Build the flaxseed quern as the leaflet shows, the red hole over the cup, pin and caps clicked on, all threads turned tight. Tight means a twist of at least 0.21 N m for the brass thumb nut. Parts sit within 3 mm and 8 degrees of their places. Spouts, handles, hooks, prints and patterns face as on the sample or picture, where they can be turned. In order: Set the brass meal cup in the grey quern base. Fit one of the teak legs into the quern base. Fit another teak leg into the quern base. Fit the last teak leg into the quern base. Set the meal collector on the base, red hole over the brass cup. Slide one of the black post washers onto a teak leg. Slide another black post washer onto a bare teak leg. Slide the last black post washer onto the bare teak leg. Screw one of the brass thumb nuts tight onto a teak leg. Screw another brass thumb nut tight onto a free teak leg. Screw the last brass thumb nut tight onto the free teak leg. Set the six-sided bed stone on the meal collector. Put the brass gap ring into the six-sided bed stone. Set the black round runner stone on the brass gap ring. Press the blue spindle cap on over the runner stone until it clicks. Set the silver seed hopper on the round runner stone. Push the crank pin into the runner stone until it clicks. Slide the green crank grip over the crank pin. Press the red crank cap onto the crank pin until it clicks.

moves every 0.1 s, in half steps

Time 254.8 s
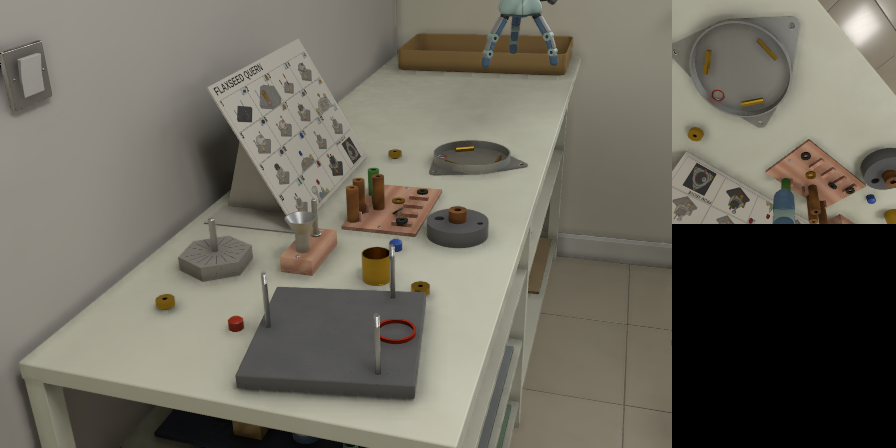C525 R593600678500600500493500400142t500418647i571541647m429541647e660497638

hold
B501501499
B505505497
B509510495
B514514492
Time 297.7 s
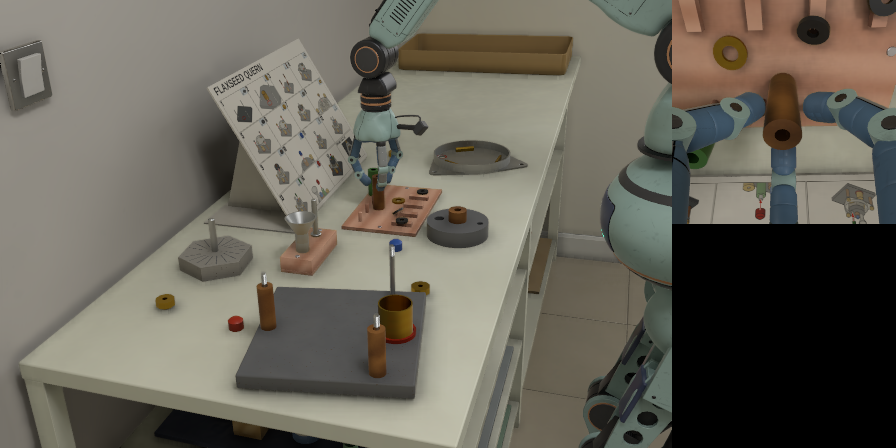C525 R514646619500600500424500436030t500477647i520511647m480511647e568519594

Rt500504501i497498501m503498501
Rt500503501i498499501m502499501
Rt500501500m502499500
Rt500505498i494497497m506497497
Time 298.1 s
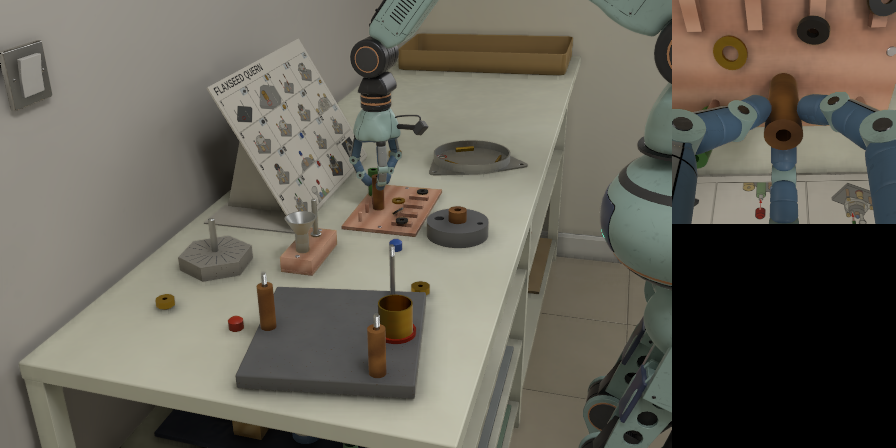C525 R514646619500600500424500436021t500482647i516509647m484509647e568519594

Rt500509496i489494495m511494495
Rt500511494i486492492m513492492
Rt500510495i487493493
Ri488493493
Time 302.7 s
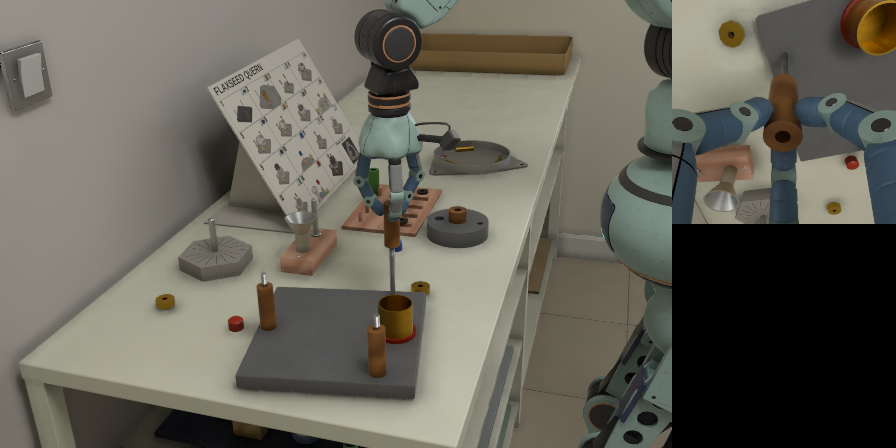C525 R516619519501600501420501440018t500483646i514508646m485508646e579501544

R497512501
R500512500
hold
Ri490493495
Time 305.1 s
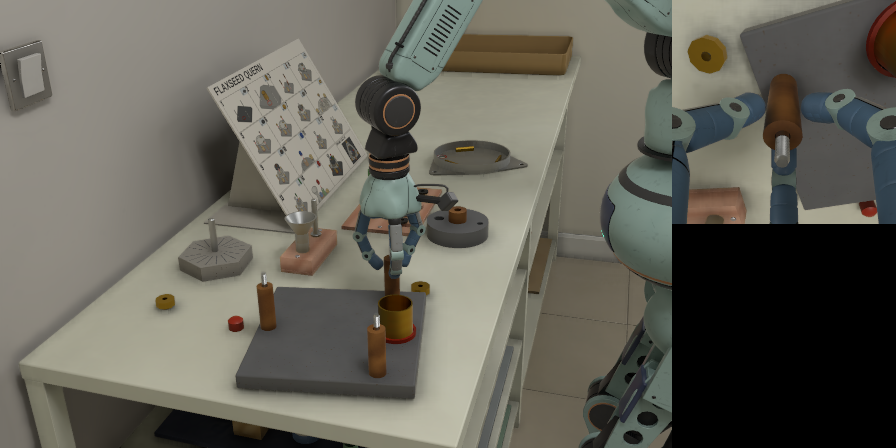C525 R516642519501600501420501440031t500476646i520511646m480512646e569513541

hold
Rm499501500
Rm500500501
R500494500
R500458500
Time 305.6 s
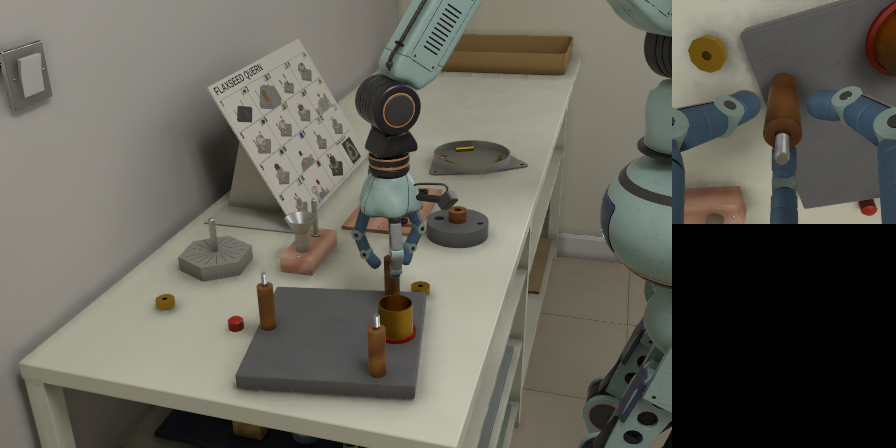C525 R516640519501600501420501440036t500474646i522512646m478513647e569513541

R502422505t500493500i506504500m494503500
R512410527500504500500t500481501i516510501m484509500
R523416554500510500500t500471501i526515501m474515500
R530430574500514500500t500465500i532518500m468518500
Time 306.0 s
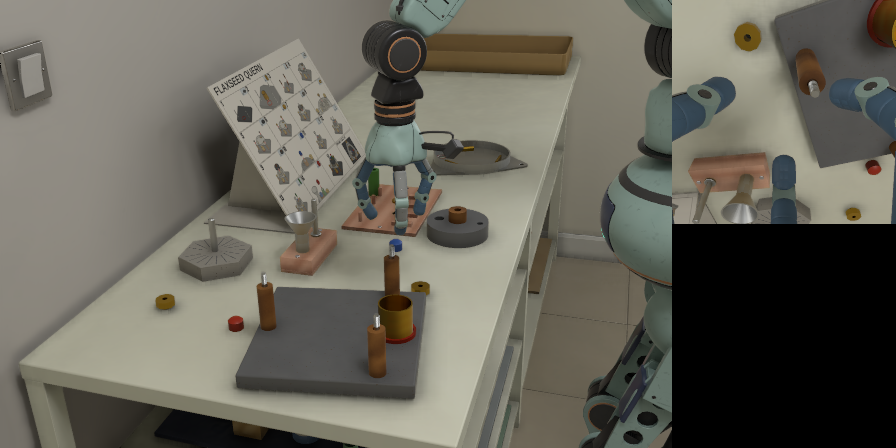C525 R519622527500600500417500444078t500452648i540523648m460523647e579501547

R533442585501518498500t500469499i531518499m469518499
R536452591501520498500t500480499
R538464597501520498500t500487499
R538474599501518498500
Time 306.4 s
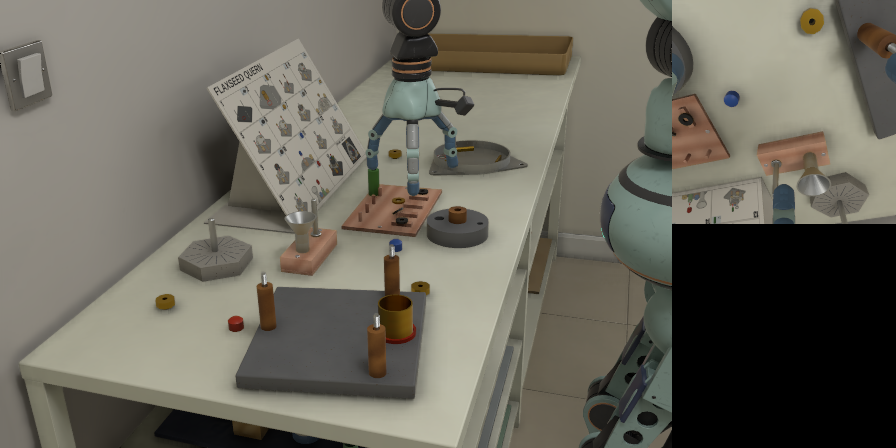C525 R526613545501600500411501455134t500426647i565538647m435537647e590492557

R538482604500520500500t500496500
R536492603500520500500t500500501
R538500604503518499500t500501500
R536506603503518499500
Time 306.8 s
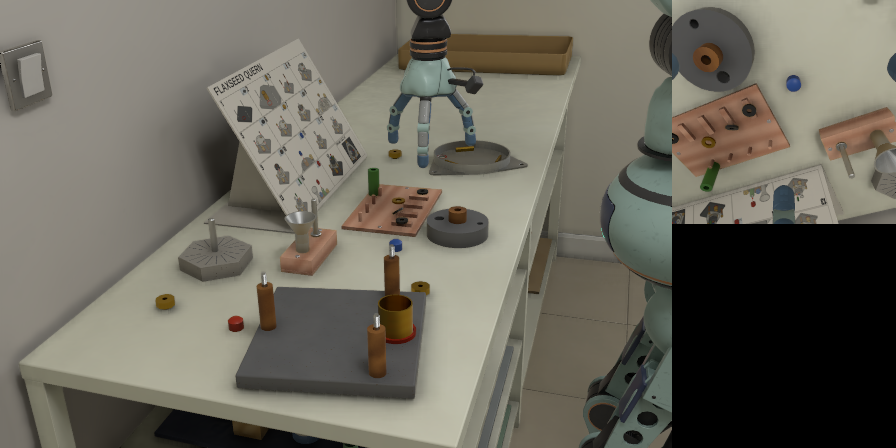C525 R535610570500600500405500470137t500423647i566538646m434538646e597487566

R535510602503518499500
R535514605503518499500
R538516604501518498500
R536520603500520500500
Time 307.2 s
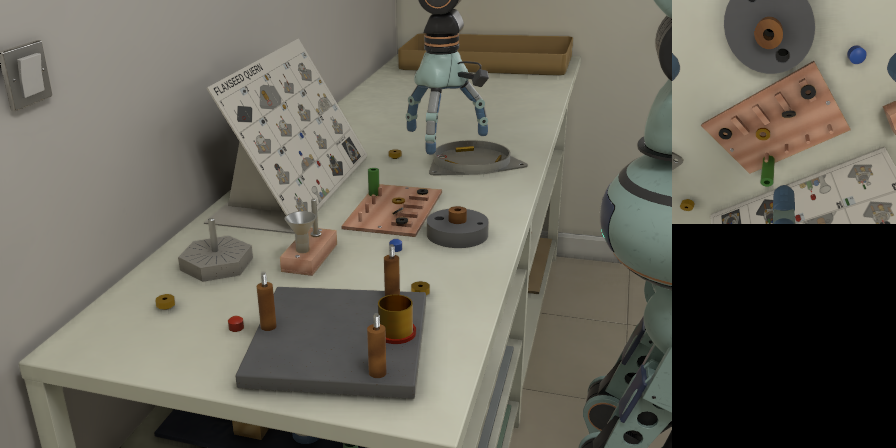C525 R543614593501600499401501484137t500423646i566538646m434538646e600487574

R535524602502520501500
R533526601503518499500
R533528601503518499500
R532530603503518499500
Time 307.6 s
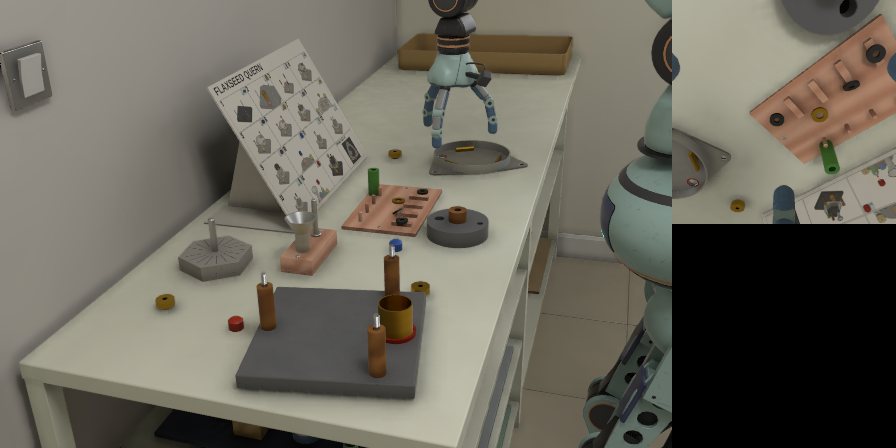C525 R551619616500600500400500498137t500423646i566538646m434538646e599489584

R532530603503518499500
R533532601502518501500
R531532600502518501500
R528534601501516498500
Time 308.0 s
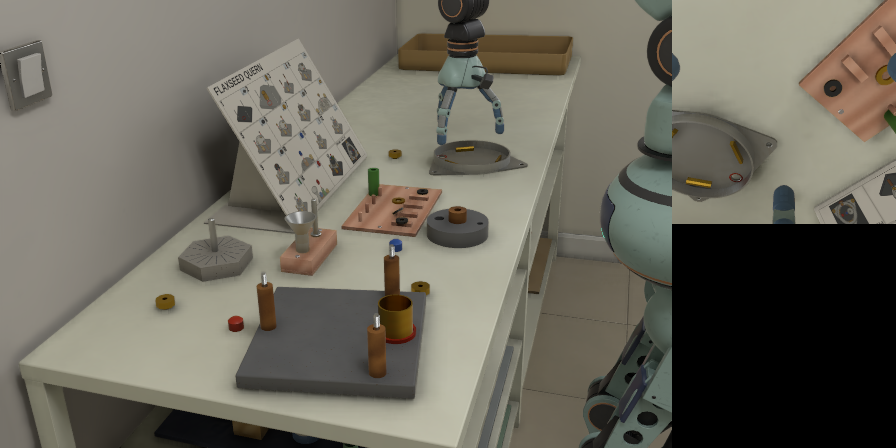C525 R557625635500600500401500510137t500423646i566538646m434538646e597495597

R529534603501518498500
R528534601502518501500
R528534601502518501500
R530532602503516499500
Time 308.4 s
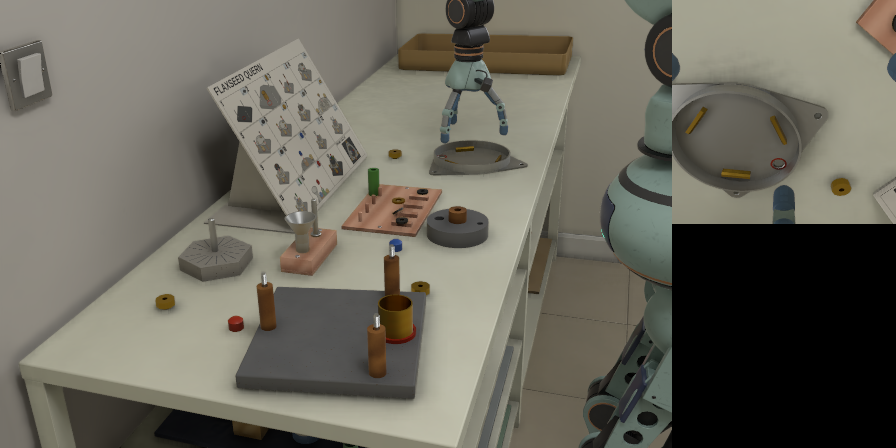C525 R564634660500600499403500525137t500423646i566538646m434538646e597504612

R529532603503518499500
R527530602502518501500
R527528600502516501500
R520520582503512499500
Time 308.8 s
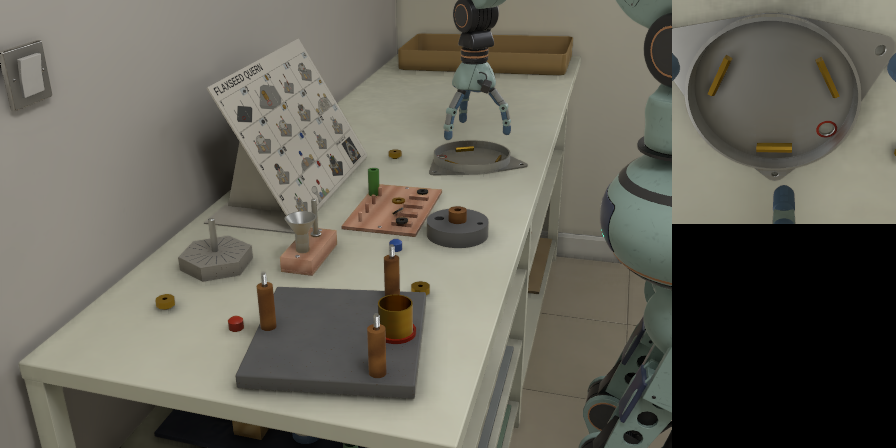C525 R570639680500600499407500536137t500423646i566538646m434538646e599515626

R514514561503508499500
R508508534
hold
R500500500500500500500
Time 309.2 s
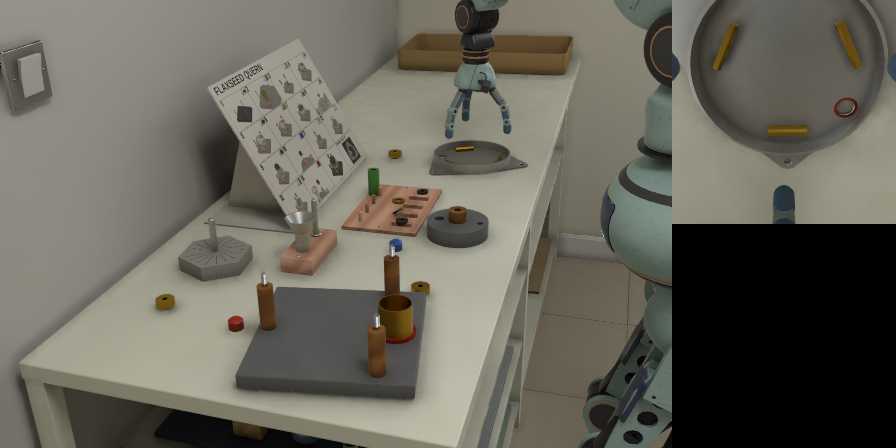C525 R572642688500600500408500539137t500423646i566538646m434538646e600520630

hold
hold
R496522503502498501500
R494544503502496501500
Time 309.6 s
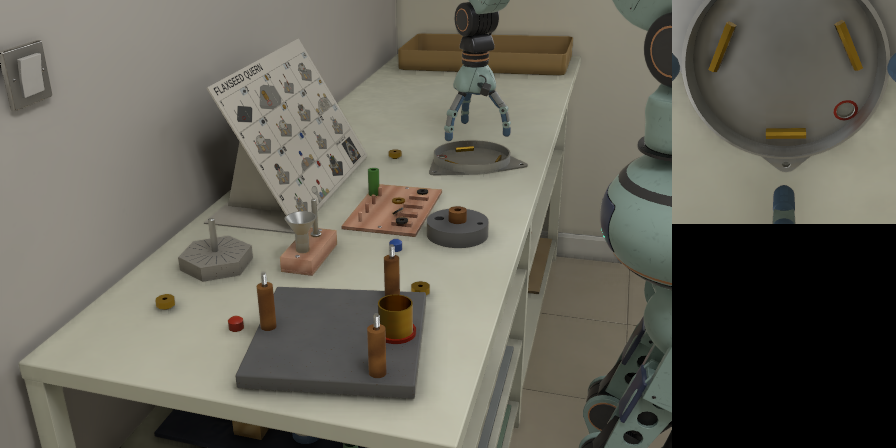C525 R572645688500600500408500538137t500423646i566538646m434538646e600521631

R495554502
R497554501
R500552500
R500546500
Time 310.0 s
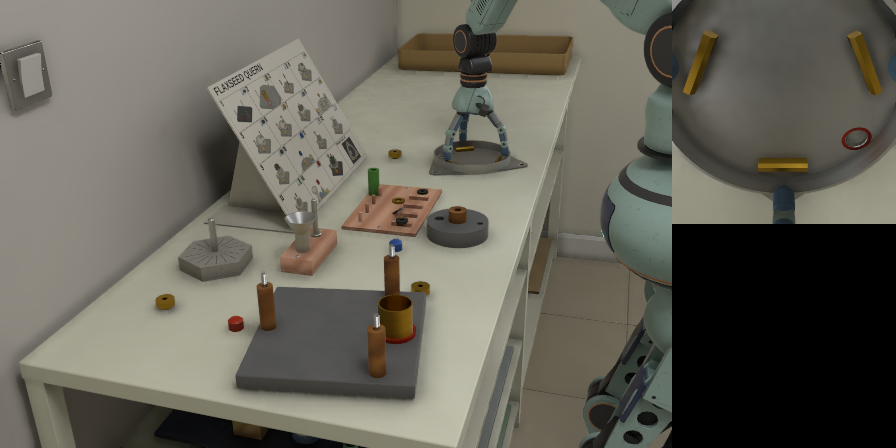C525 R571656689500600500407500538137t500423646i566538646m434538646e598529635

R500532500
R500516500
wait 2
Rt500506500i495497500m505497500
Rt500511500
Rm505497500
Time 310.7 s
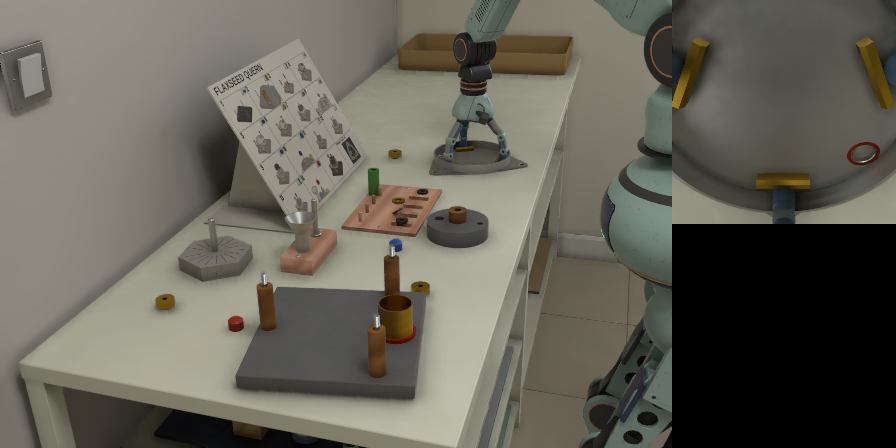C525 R571659689500600500407500538129t500428646i563537646m437536646e597532636

Rt500499500i499499500m501499500
Rt500511503i481488503m519488503
Rt500526503i462478500m538477500
Rt500540500i449470493m551470493
Ri450472493
hold
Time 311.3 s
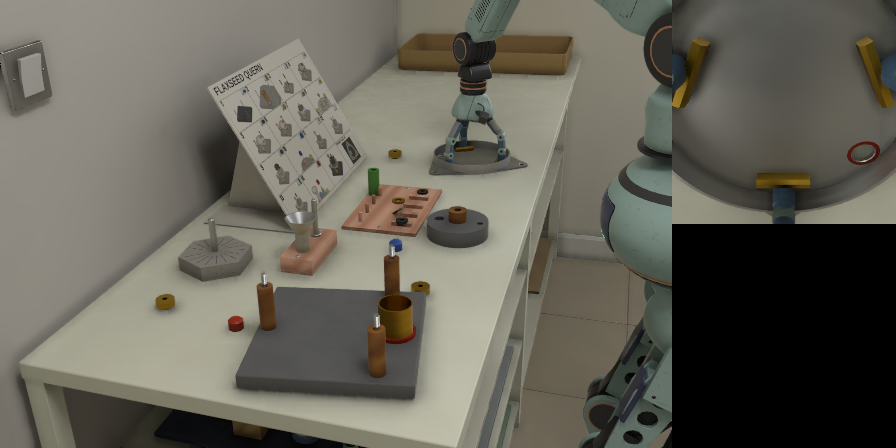C525 R571659689500600500407500538125t500429647i561535647m439535647e597532636

Ri450471493m550471493
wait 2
R500500500
R500488500
R500476500
R500472500
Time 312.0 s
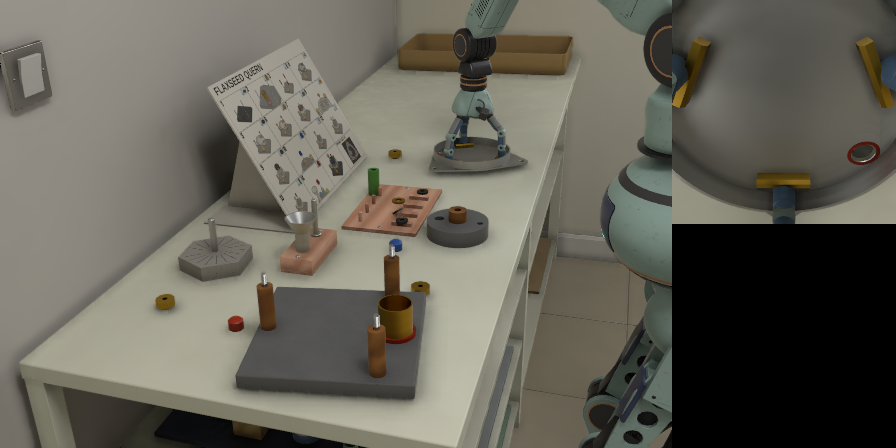C525 R571656689500600500407500538125t500429647i561535647m439535647e597530635

R500476500
R500484500
hold
hold
hold
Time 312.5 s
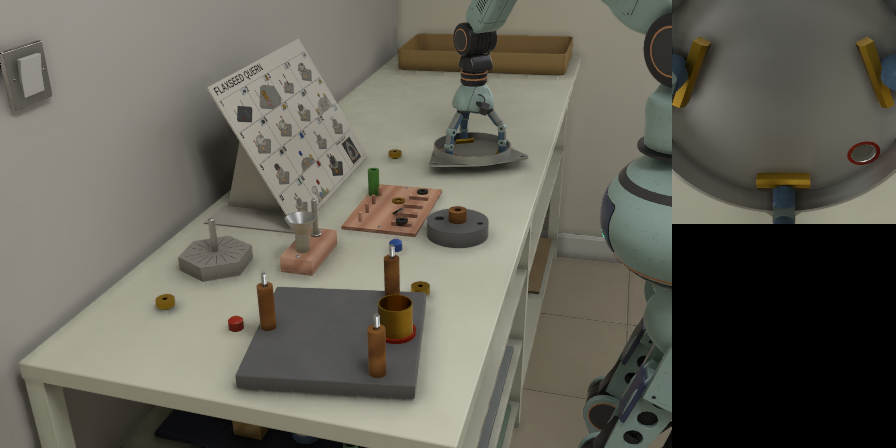C525 R571654689500600501407500538125t500429647i561535647m439535647e598528634

R492490461500486500500
R487482421500470500500
R486480414500464500500
R486484426498462499500
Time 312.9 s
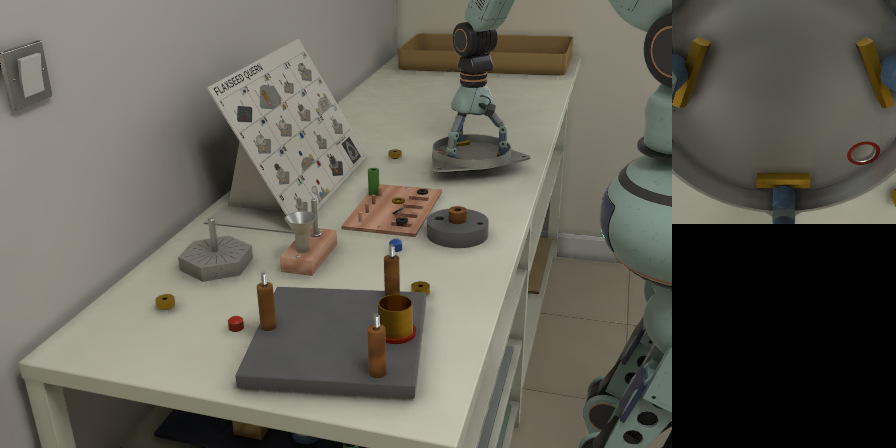C525 R569651676500600501402499521125t500429647i561535647m439535647e596520628

R487486433498462499500
R485484432498462499500
R486484430498462499500
R485484432500462500500
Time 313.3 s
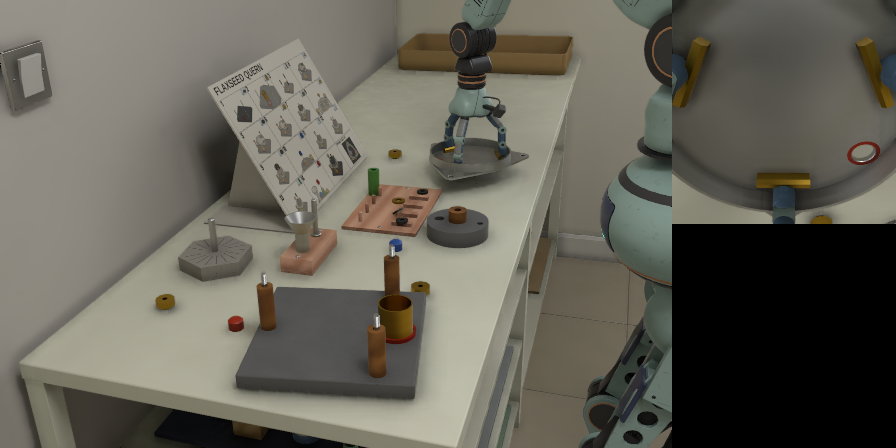C525 R566649663500600500400500495125t500429647i561535647m439535647e593513620

R483484433500464500500
R483484433498464499500
R484484431498462499500
R482484430500462500500
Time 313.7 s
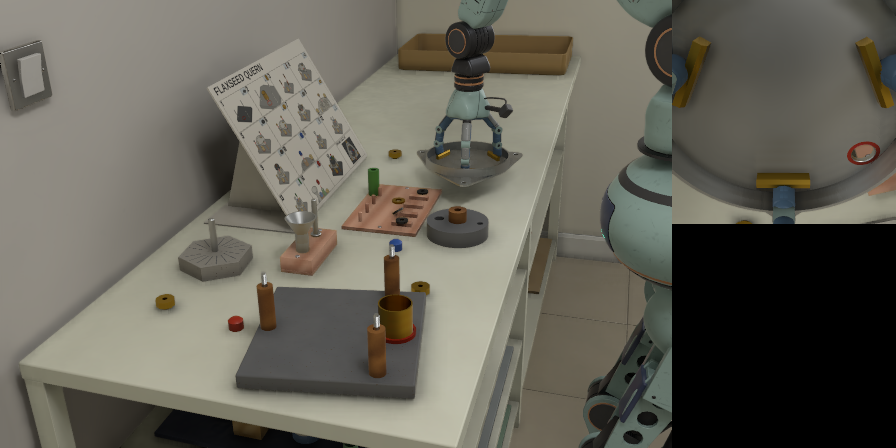C525 R562645646500600500407500464125t500429647i561535647m439535647e591507611

R480484429500462500500
R479484431498462499500
R480484434497464501500
R479484431497462501500
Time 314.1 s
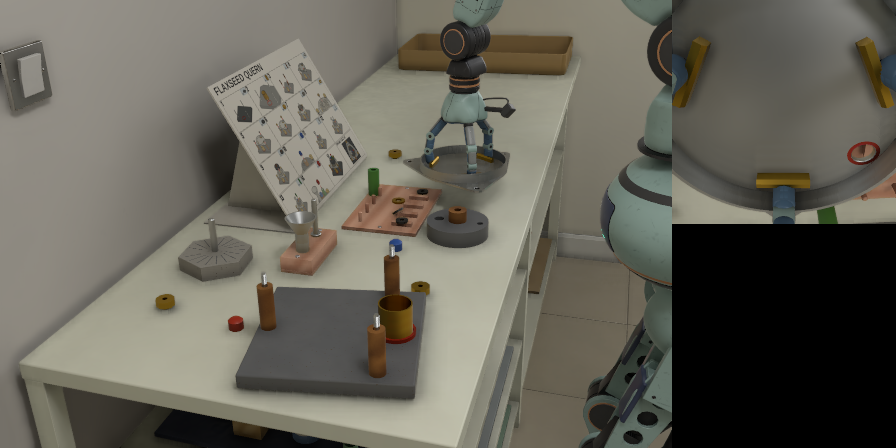C525 R558642631500600500421500439125t500429647i561535647m439535647e589503602

R477482430500462500500
R477482430500464500500
R475482431500462500500
R476484429498462499500
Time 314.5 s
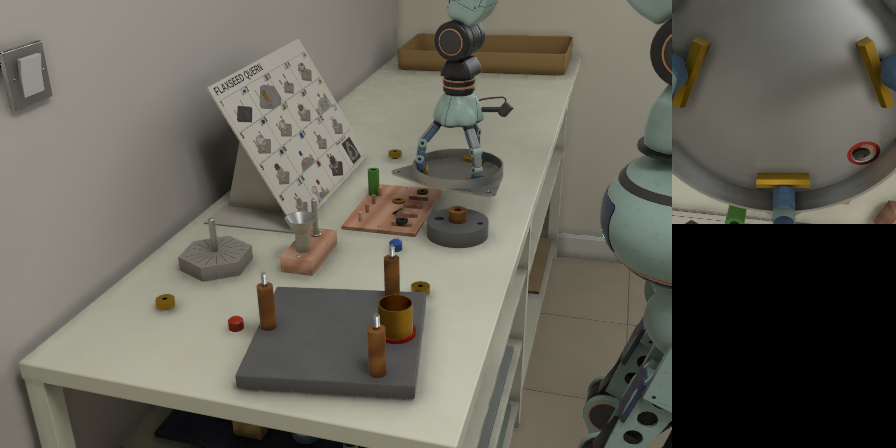C525 R553639617500600500439500421125t500429647i561535647m439535647e588499592

R473484430498462499500
R473482430499462502500
R473482430499464502500m549470493
R473484430498464499500
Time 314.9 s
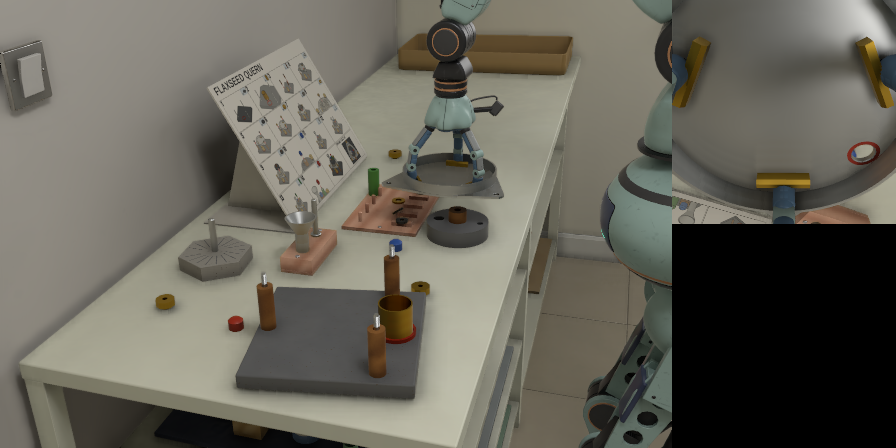C525 R547635600500600501468500405125t500429647i561535647m439535647e587496583

R470484431498462499500
R468482430499462502500
R468482427499462502500
R469484428498462499500
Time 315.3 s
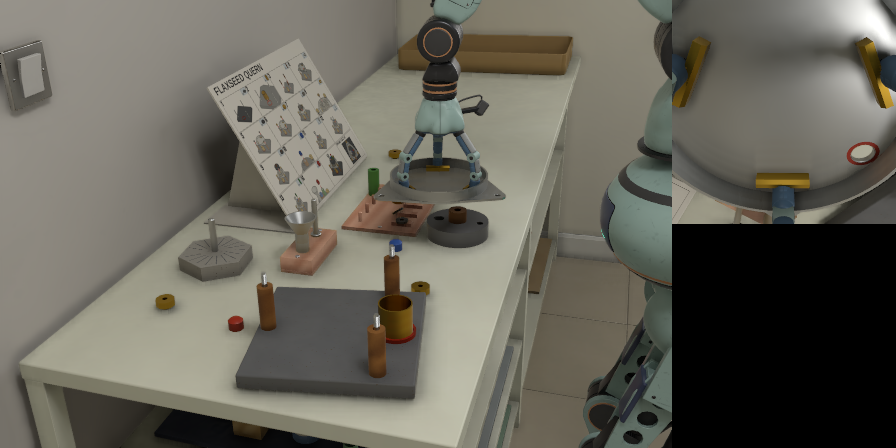C525 R540632584500600500497500400125t500429647i560535647m439534647e586495575

R467484429498462499500
R465482428500462500500
R464482425499462502500
R463484427497462501500
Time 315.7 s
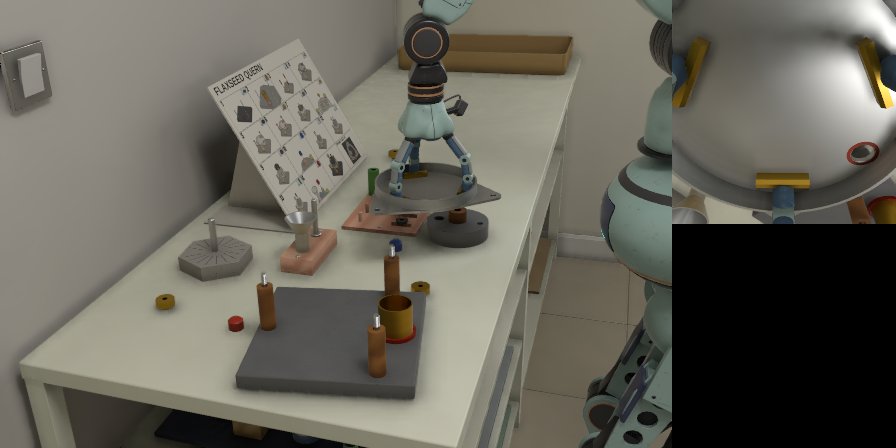C525 R532628568500600500525500403125t500429647i560535647m439534647e584495567

R463484427498462499500
R463484427500462500500
R461486426499464502500
R460486425499462502500
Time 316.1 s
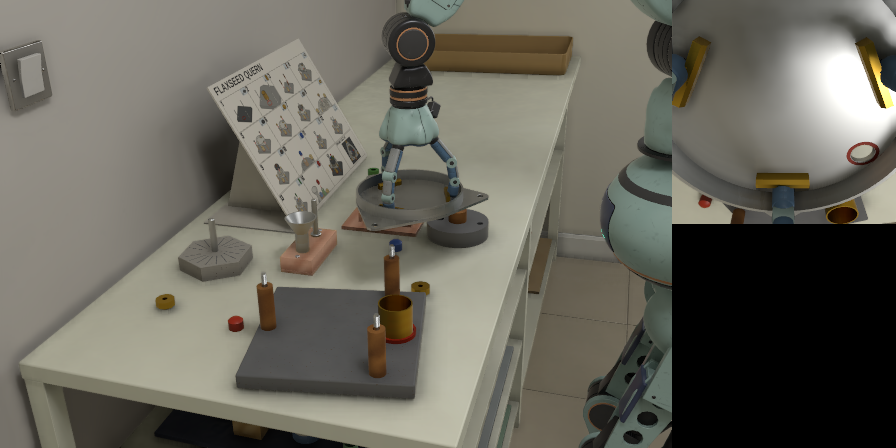C525 R525626554500600500549500413125t500429647i560535647m439534647e582497559

R459486426500462500500
R458486424498462499500
R458488424497464501500
R456488423499462502500
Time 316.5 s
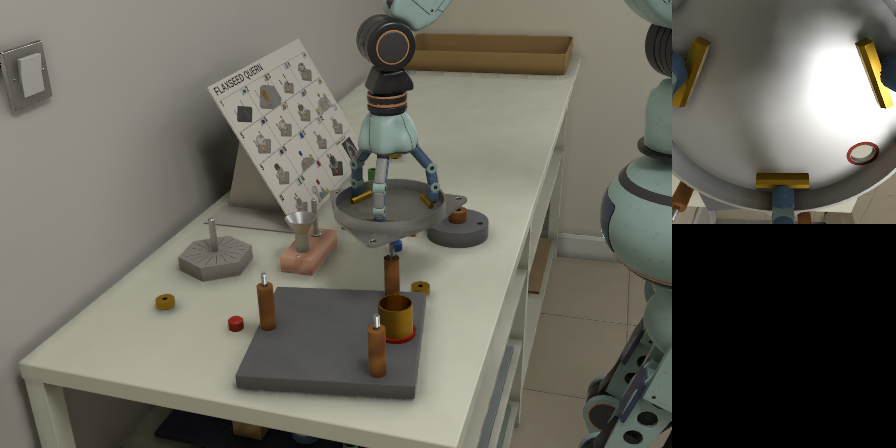C525 R515623535501600500574500433125t500429647i560535647m439534647e578501551

R458490424499462502500
R457492421499462502500
R458494419500464500500
R459498417500464500500
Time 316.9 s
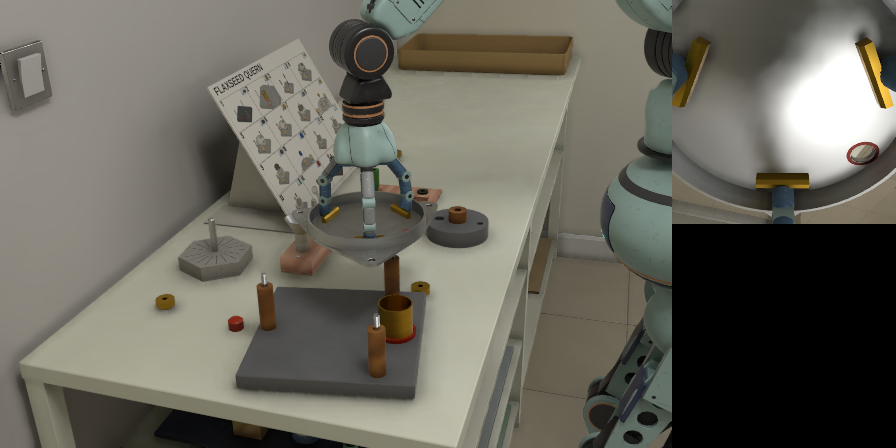C525 R506621517500600501590500457125t500429647i560535647m439534647e572508543

R460502416497462501500
R464506420497464501500
R473510430499472502500t500538499i451470493m551471493
R482512446499484502500
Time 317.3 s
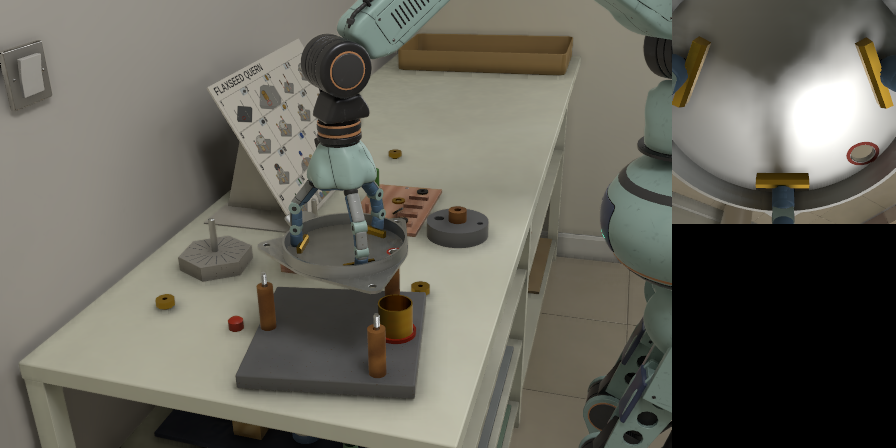C525 R498623500500600500598500482125t500429647i560535647m439534647e567518533

R492506470
R498500492499498502500
hold
hold
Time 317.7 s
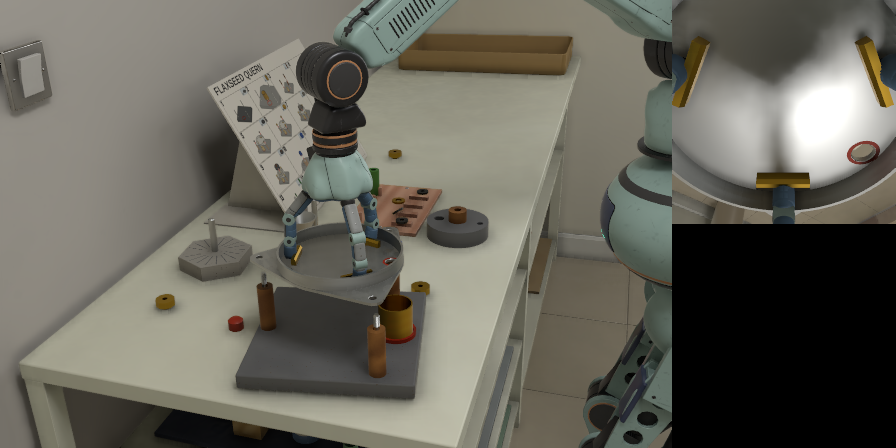C525 R497624496500600500599500485125t500429647i561534647m440535647e566521531

R503514502498502499500
R506528501499502497500
R503526502
R502516501
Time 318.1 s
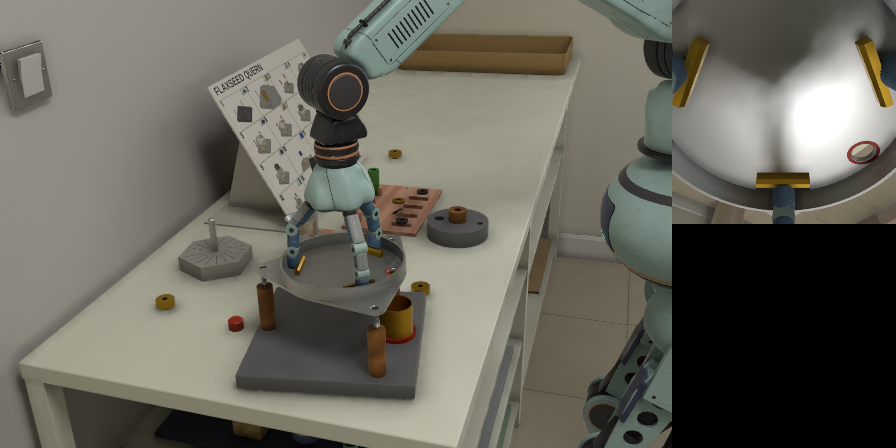C525 R498629496501600500599499484125t500429647i561534647m440535647e565523531

R500512500
R500510500
Ri450471493m549470493
hold
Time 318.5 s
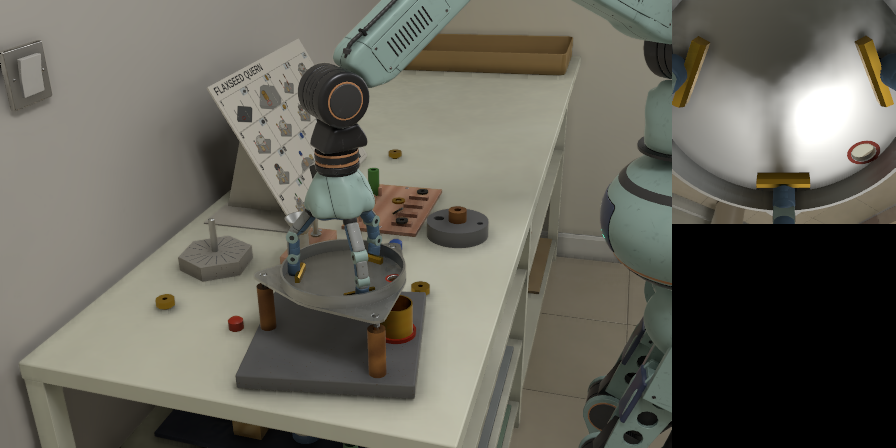C525 R498631496501600500599499485125t500429647i561534647m440535647e565524531

hold
R500508500
R500518500
R500518500
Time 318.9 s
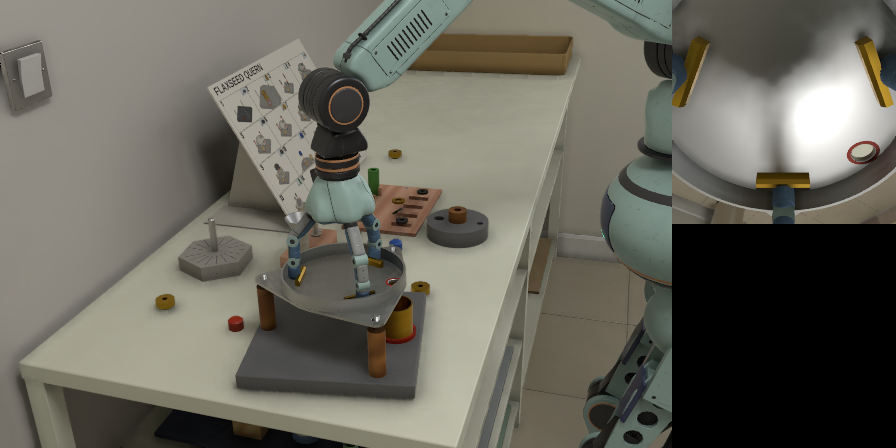C525 R498633496501600500599499485125t500429647i561534647m440534647e564525530

R500512500
hold
hold
R500502500
hold
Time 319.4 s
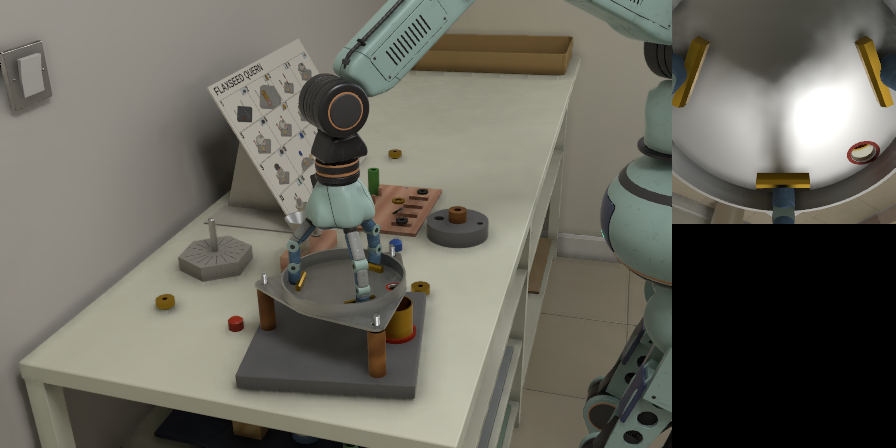C525 R498635496501600499599499485125t500429647i561534647m440534647e563526531

R500504500t500528501i461478498m538476498
Rt500510502i487492502m513492502
Rt500499500i501500500m499501500
Rt500497500i503502500m497502500
Rt500496500i504502500m496502500
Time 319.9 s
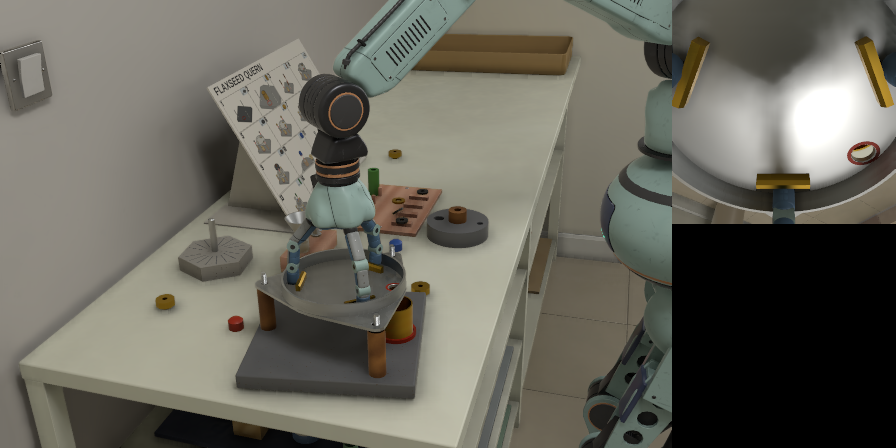C525 R498635496501600499599499484131t500425647i564536647m437536646e563526531

Rt500495499i505503500m495503500
Rt500497500i502502500m495503500
Rt500499500m496503500
Rt500501500
hold
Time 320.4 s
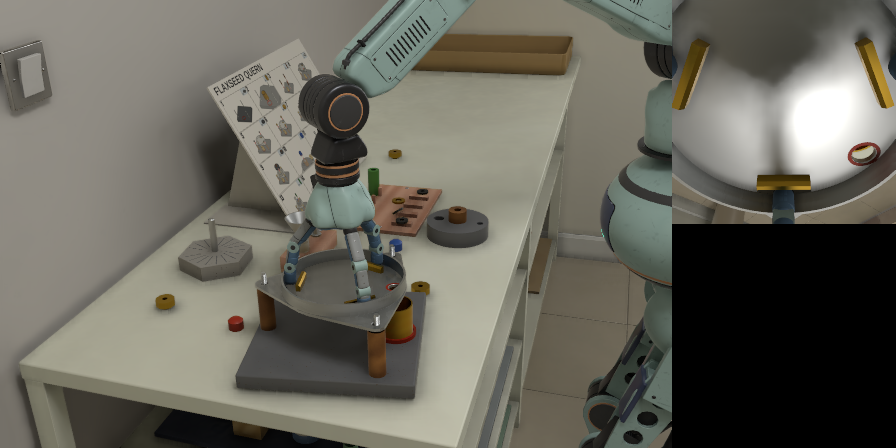C525 R498635496501600499599499484139t500422647i567538647m432539647e563526530

R500498500t500501500
R500478500m500501500
R500458500
R500452500m501500500
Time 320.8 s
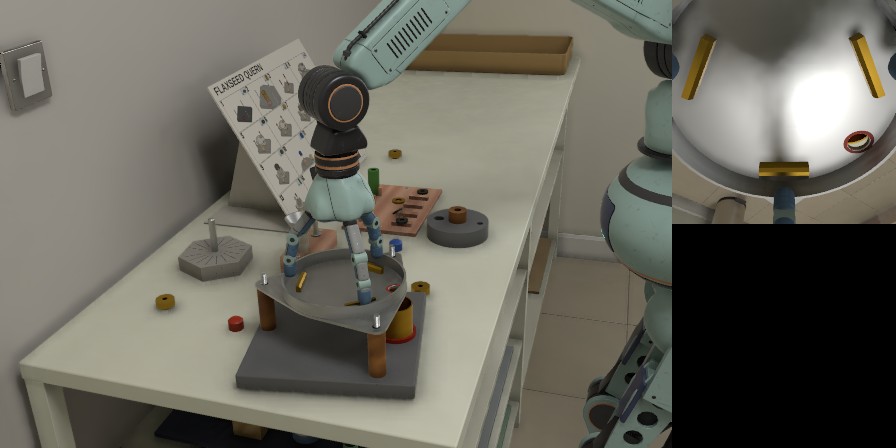C525 R498631496501600499599499484139t500423646i567538647m432540647e565524531

R500458500m502499500
R500476500
Rm501499500
R500500500
hold
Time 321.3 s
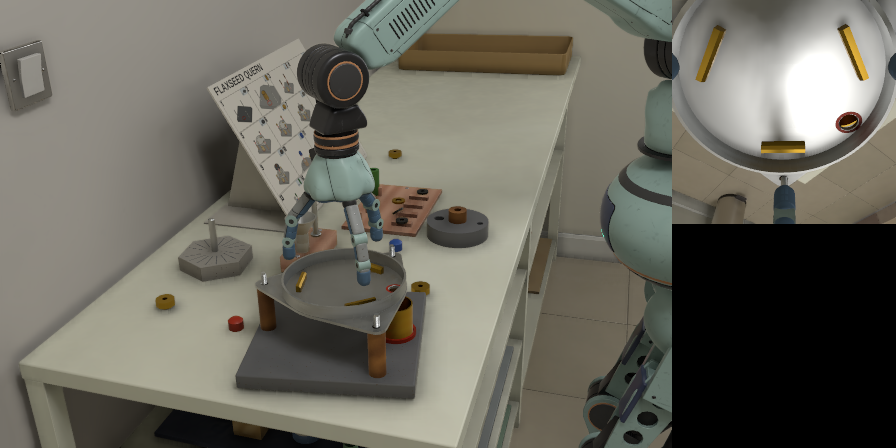C525 R498625496501600500599499484140t500422646i568539646m432539647e566521531

hold
Ri500501500m499500500
Rt500498500i502501500m498501500
Rt500496500i504502500m496502500
Rt500495500i504502500m496502500
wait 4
R506456510500502500500t500506500i494497500m505497500
R511412525500504500500t500513500i489494500m511494500
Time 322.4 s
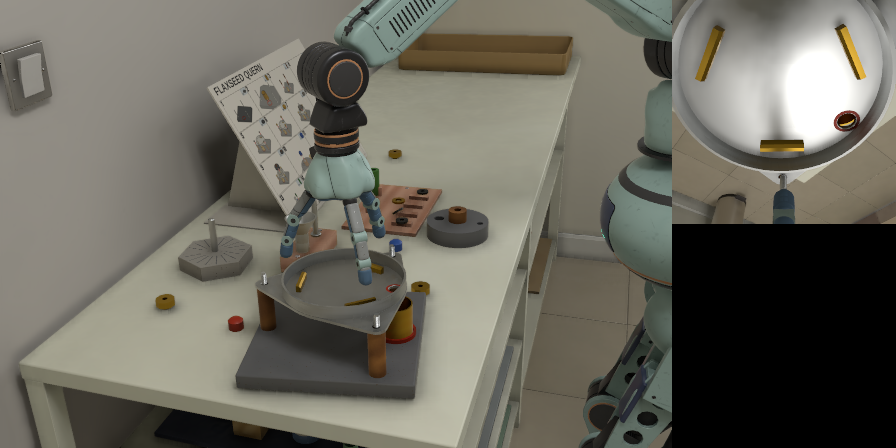C525 R498622497501600500599499484142t500419647i570540647m430540647e567519532

R512396539500508500500t500512500i490494500
R509406549500510500500t500510500i490494500m509495500
R502420563500510500500t500506500i490494500m509495500
R500436578501512498500t500505500i490494500m509495500
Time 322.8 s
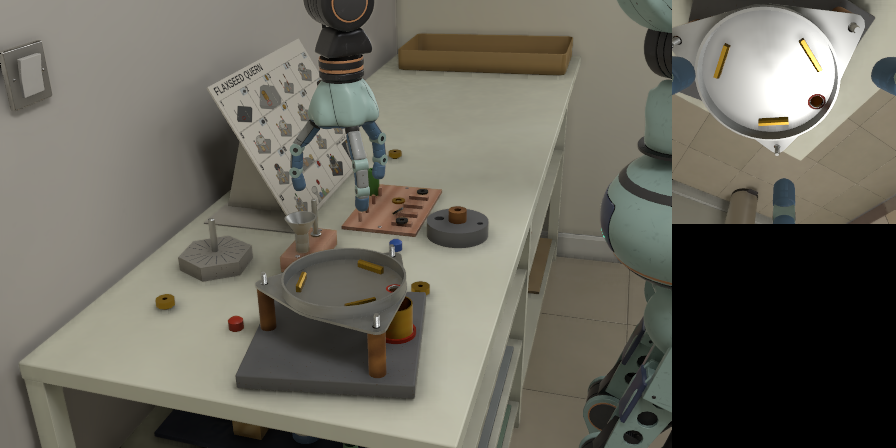C525 R500601508500600499597500477116t500433647i556532647m443533647e575506540

R497458592499512497500t500505500i490494500m509495500
R494478600500512500500t500506500i490494500m509495500
R494502604500512500500t500507500i490494500m509495500
R498520602500514500500t500508500i490494499m509494500
